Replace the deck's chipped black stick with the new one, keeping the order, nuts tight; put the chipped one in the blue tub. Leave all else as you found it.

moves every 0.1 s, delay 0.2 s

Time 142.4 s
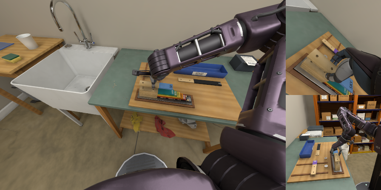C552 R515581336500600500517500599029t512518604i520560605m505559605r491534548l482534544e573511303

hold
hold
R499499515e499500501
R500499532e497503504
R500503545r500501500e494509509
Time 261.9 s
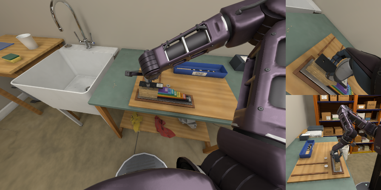C552 R509583337503600499514500599029t513519604i520561605m505561605r491535547l482535543e565508305

hold
hold
R499503499499500501500
R499505499498500501500
R499506499
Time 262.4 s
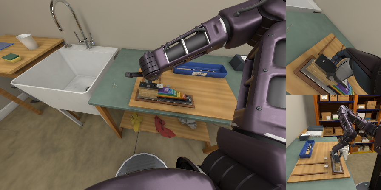C552 R509584337503600499514501599029t512519604i520561605m505561605r492536547l482535542e565509306

R499505499
hold
hold
hold
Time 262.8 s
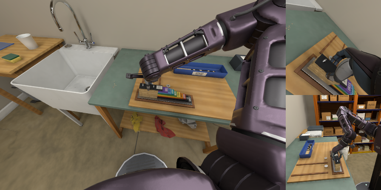C552 R509586337502600497514502599029t512519604i520561605m505561605r492536547l482535542e565510307

Rt500508499i500496500m500495499
Rt499500500i500499500m500499500
Rt500498500i500502500m500502500
R499497499t500497500i500504500m500504500
R499487499e502491493
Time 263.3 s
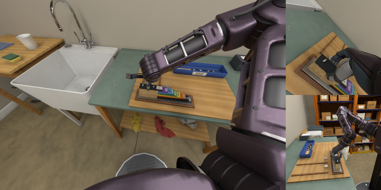C552 R509586337502600497514502599031t512518605i520561606m505561606r492536547l482535542e565510307

R501476500500499501500t500498500i500502500e507487488
R508477504500494501500i500500499r500498502l501498502
R516484508500489500500i500499500r500498505l500498504
R519492509501485500500r500499504l500499503
